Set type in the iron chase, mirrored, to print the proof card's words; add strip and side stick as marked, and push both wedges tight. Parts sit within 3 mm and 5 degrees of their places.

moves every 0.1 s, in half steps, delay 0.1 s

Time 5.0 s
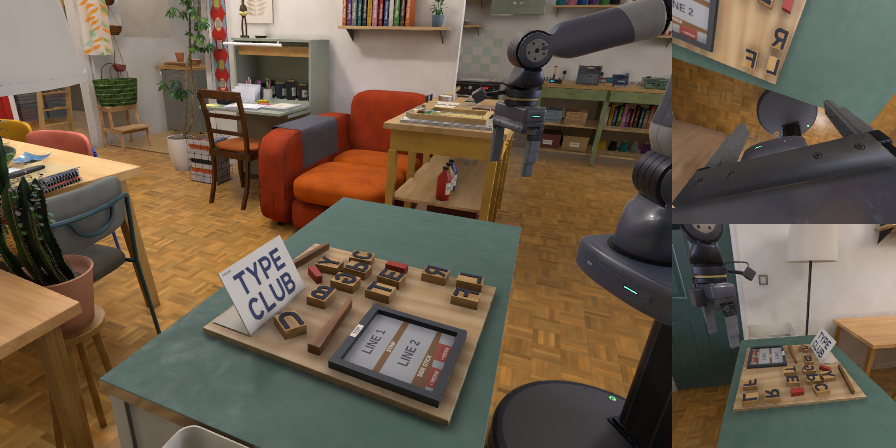C523 R594563480500600500479500598110e673473476

hold
B502503500
B509510500
R500500498 B517520500
B525529500
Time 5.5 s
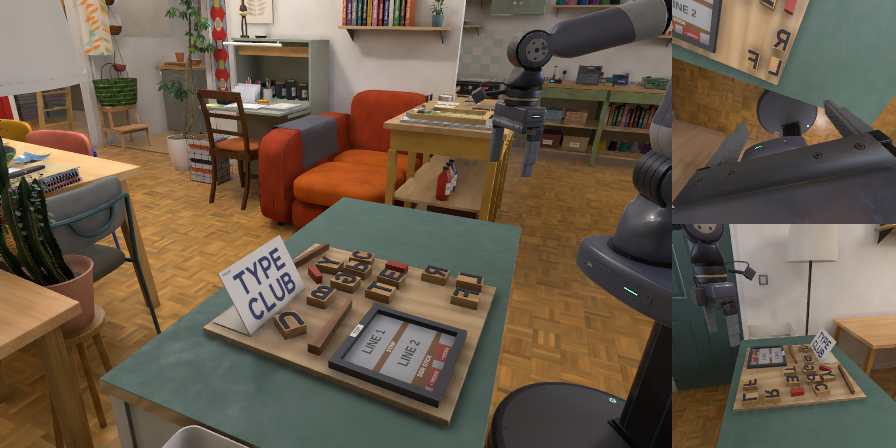C523 R593563477500600500479500598110e672473474

B532537500
B537543500
B540546500
B541547500
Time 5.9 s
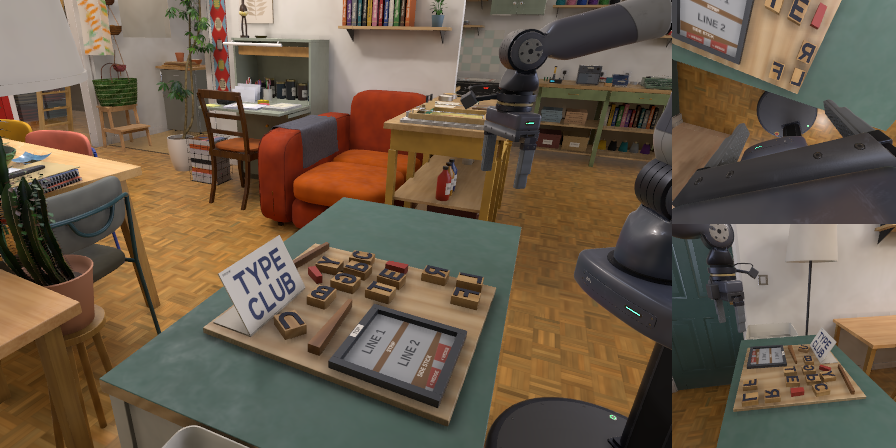C523 R582563457500600500479500598110e662473456

B540546500
B536542500
B533537500
B526530500
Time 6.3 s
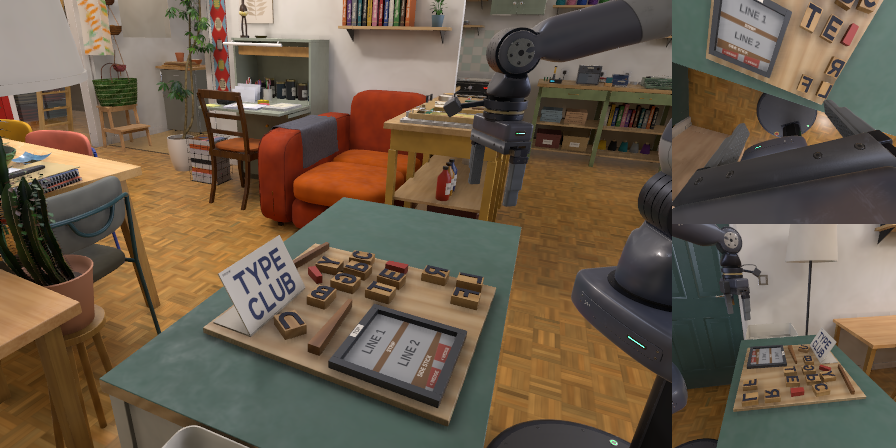C523 R569563434500600501479499598110e649473433

B519522500
B510513500
hold
hold
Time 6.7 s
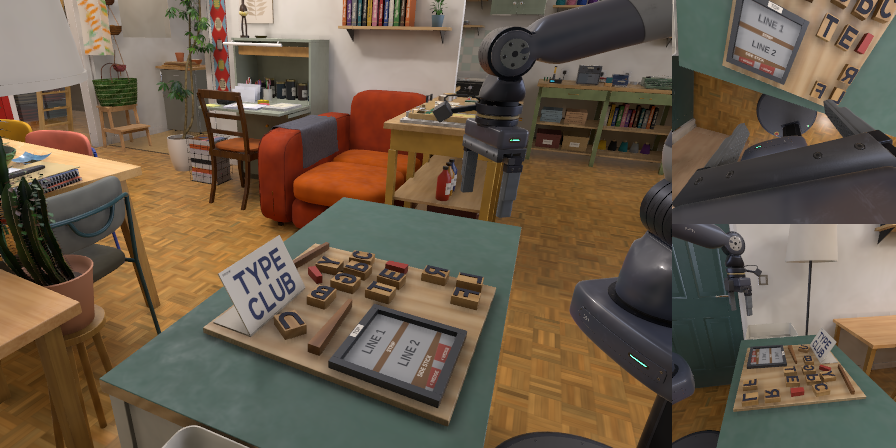C523 R563563425500600501479499598110e642473421

hold
hold
hold
hold
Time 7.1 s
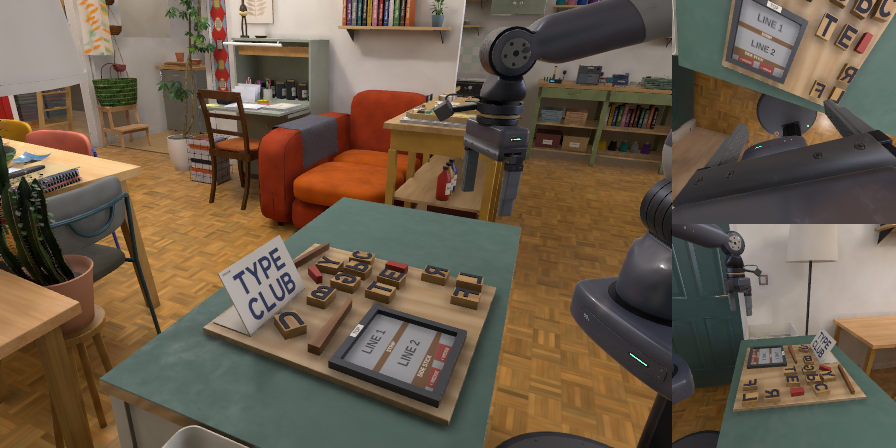C523 R564563426500600500479500598110e643473421

hold
R494508508500496500460
R485518517500488500460
R469534530500480500460
R458550540500472500500
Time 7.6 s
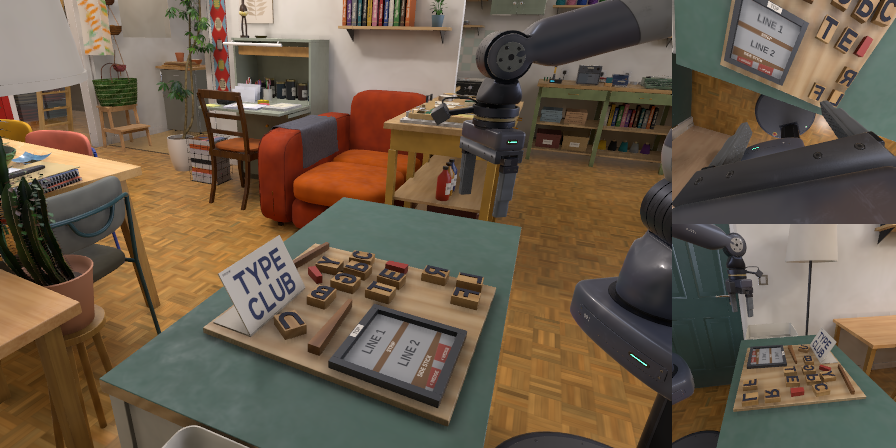C523 R562565427500600500475500597097e640473421

R446564551500462500500
R437574561500456500500
R435582563500456502500
R437586561500458502500
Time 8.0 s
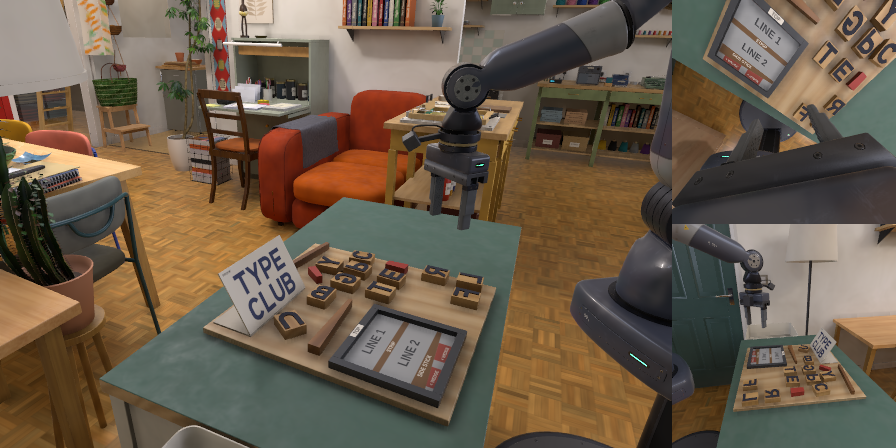C523 R551578438501600500451500587066e623477425

R441590559500458502500
R443592555502460502500
R447590553502462502500
R452584548500466502500
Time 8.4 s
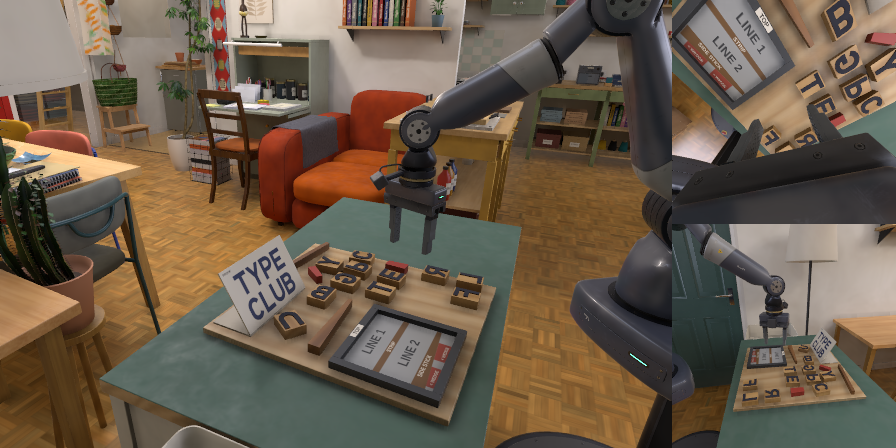C523 R538598450500600500426500567066e602487434

R460572540500472502500
R469554528502480502500
R483536515502488500500
R492520508500494500500
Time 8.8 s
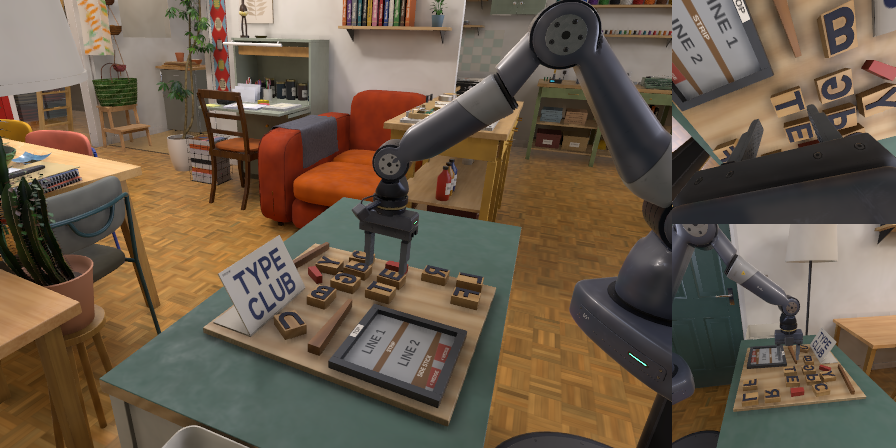C523 R529614459500600500413500550066e589498440

R498510504
hold
hold
hold
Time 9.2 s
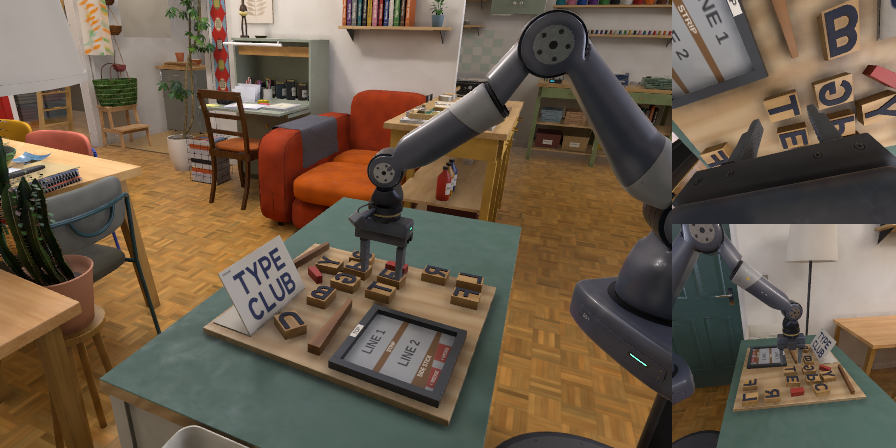C523 R527618460500600500412500547066e586501441

hold
R502500500
hold
R502506500
R502512498
R504524498
R504534498
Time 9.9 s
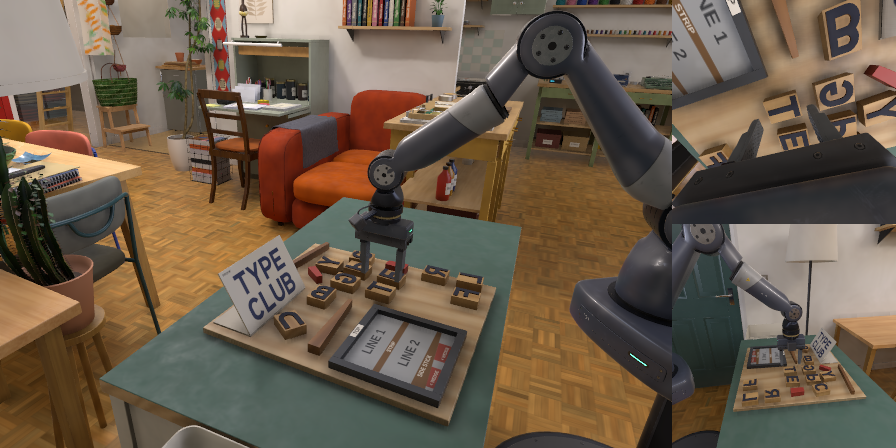C523 R527619460500600500412500547066e586501441

R502536500
R502530500
R502520500
R502512500
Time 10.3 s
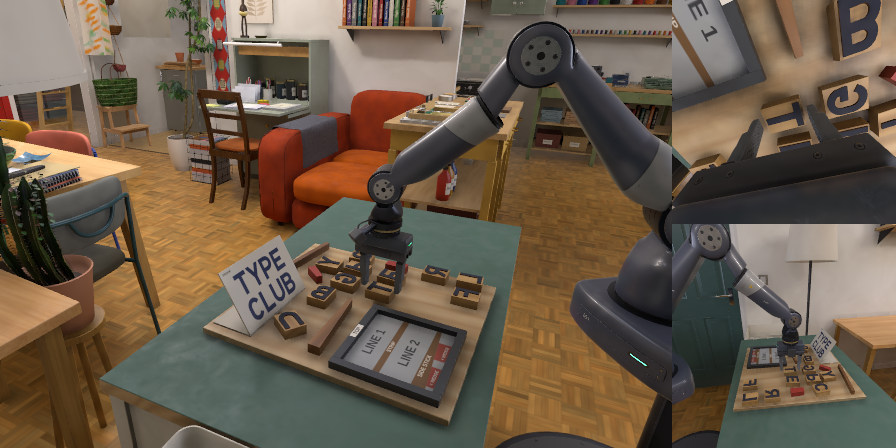C523 R528626460500600500412500547066e583505443

hold
hold
R500498500502500502482
hold
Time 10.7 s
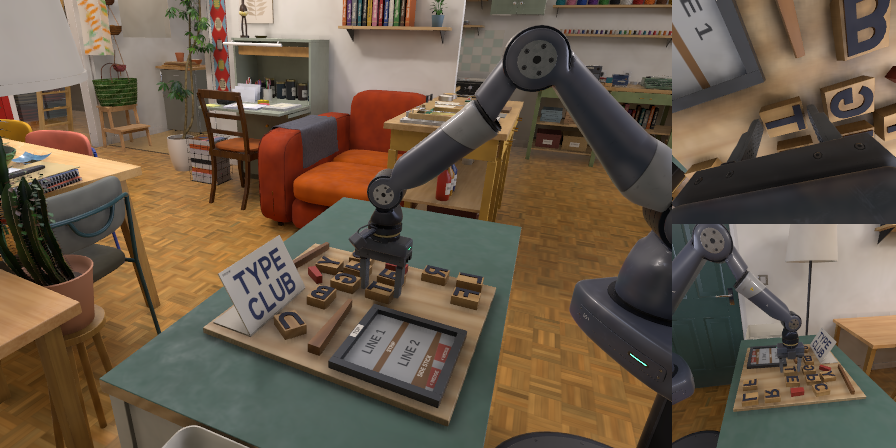C523 R528628460500600500412500547066e582506443

R502498500500500500500
hold
hold
hold
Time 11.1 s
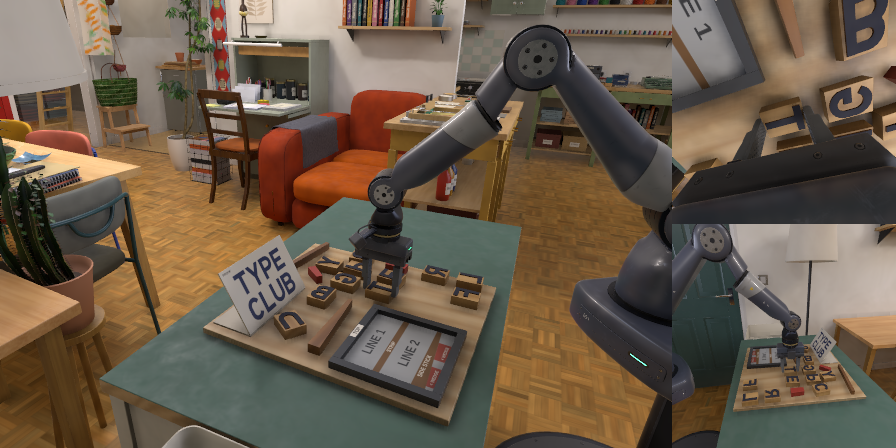C523 R528628460500600501412499547055e582506443

R502498498500500500490
hold
R502492500
R502482500
R502468494
R501460486
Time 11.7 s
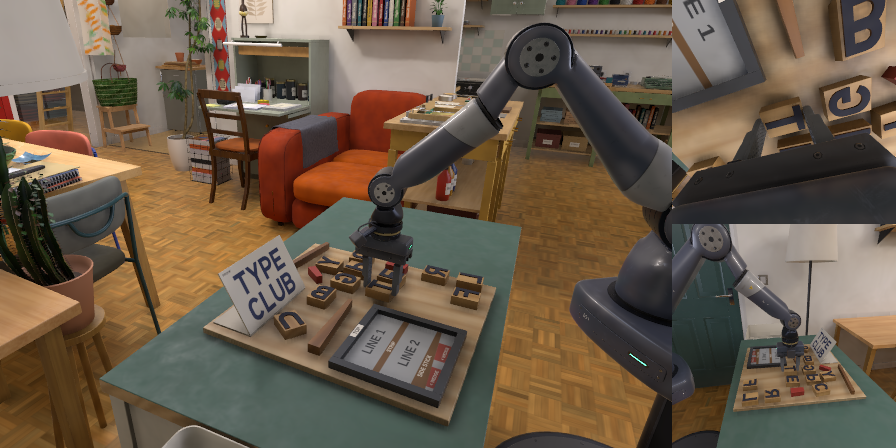C523 R528626460500600501412499547055e583505442

R502458464
R503462442500498500500
R504474420
R504490410
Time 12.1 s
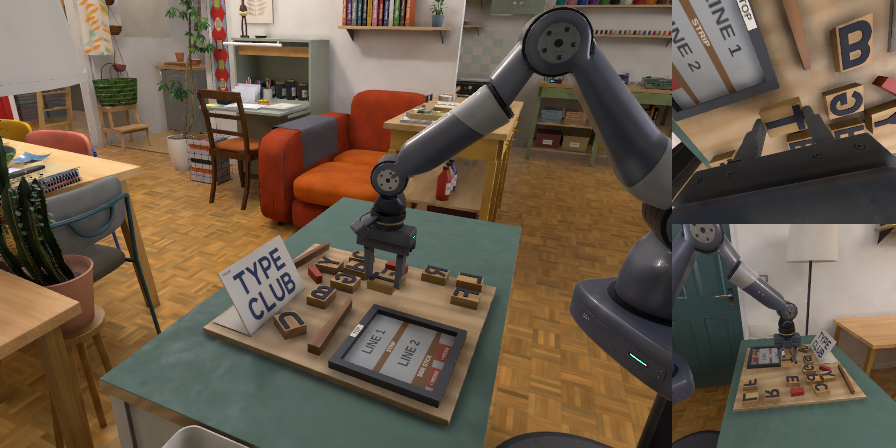C523 R528618452499600501412499547055e587499437

R504502420
R503506440498498500500
R502508464
R501508484
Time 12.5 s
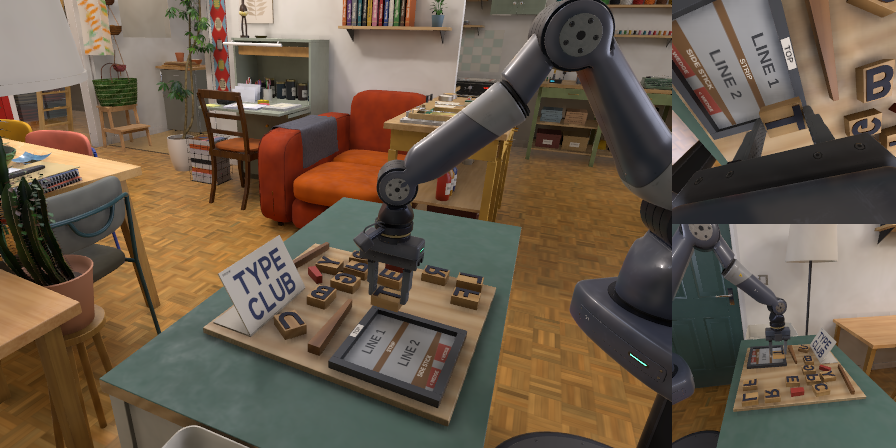C523 R528618435500600501411499546055e587497428

R502508496
R502506500
hold
R500500502
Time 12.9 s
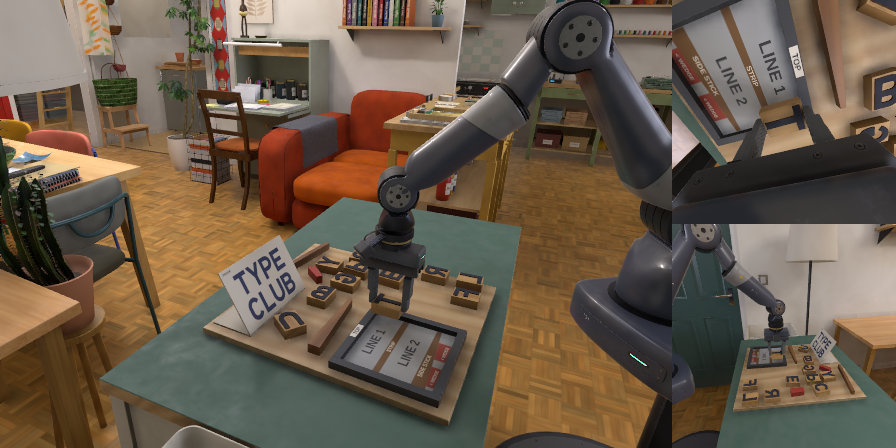C523 R529620433500600500411500546055e586498428

hold
hold
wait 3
R504498500
hold
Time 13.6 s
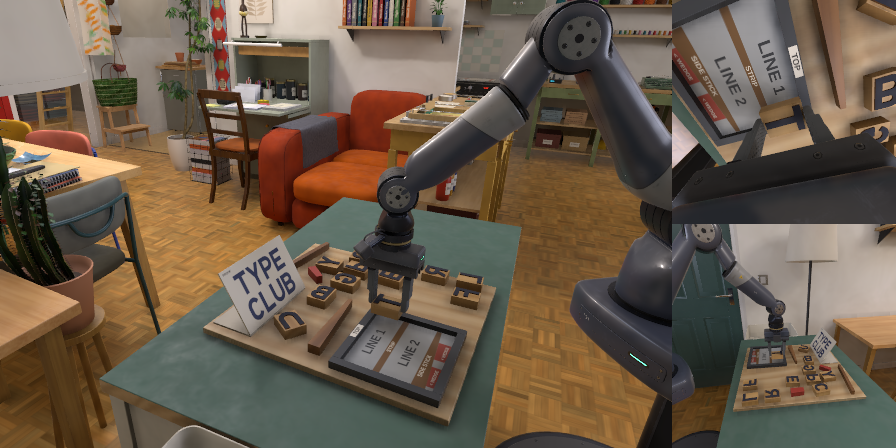C523 R528620433500600500411500546055e586498428

hold
hold
R500502502
R502508500
R502516500
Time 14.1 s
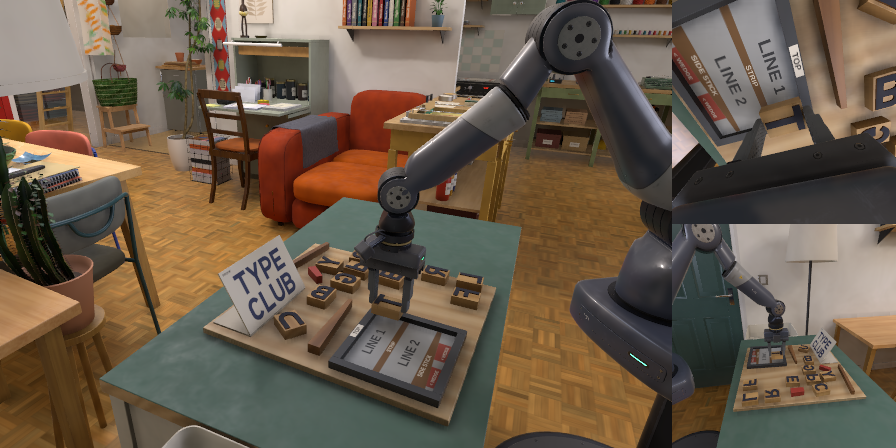C523 R529620433500600500411500546055e586498428

R502522500
R502526500
R502524500502500500500
R502514500
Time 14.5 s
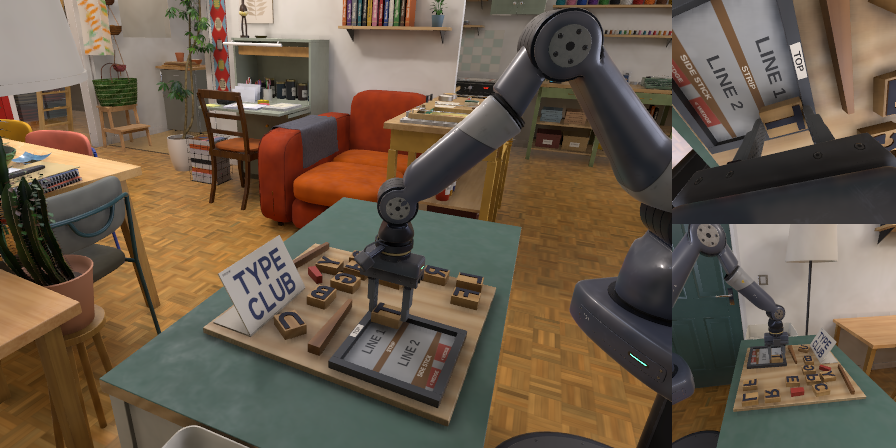C523 R529625433500600500411500546055e583501428

R502508500
hold
hold
R500500502500500500510
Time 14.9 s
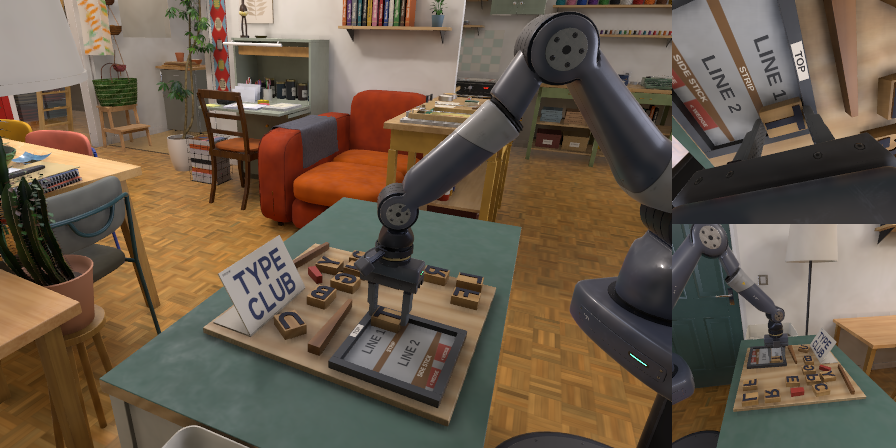C523 R529627433500600501411499546055e582502428

R500500502500500500507
hold
R502498500
hold
R502492500
R502484500
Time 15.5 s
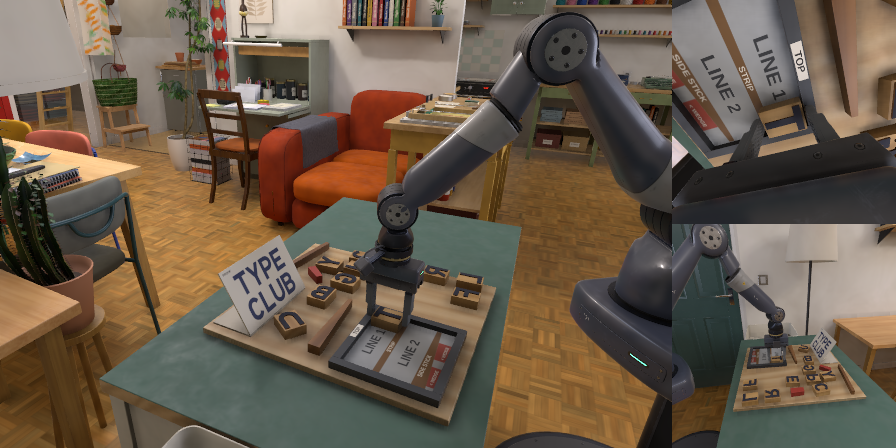C523 R529627433500600501411499546062e582502428

R502470500
R500460504
R493456516
R486456535498498500497
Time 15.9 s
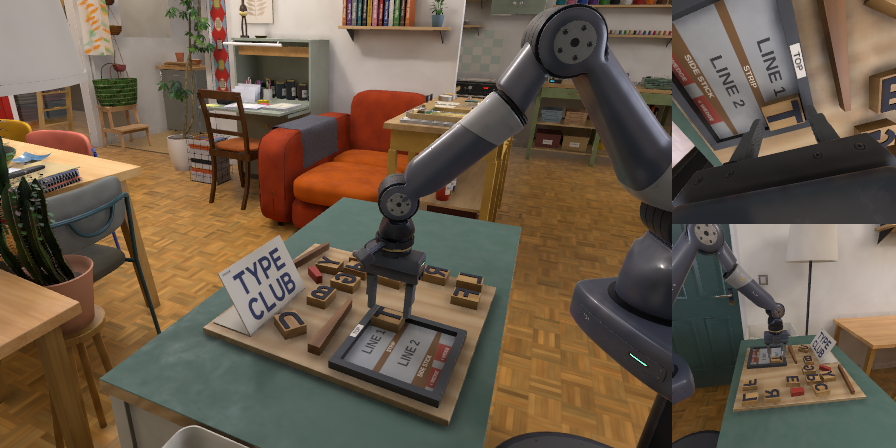C523 R529622433500600501411499546062e585499428

R473464561
R460472586500496500500
R451482605
R446490615500496500500
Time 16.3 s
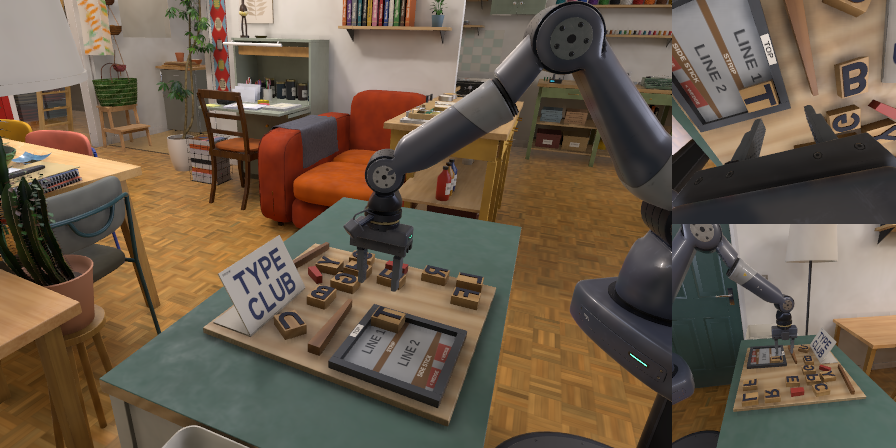C523 R523614446500600500410500544059e586499434

R444500619500494500500
R444508619500494500500
R446516615
R451522605502496502500
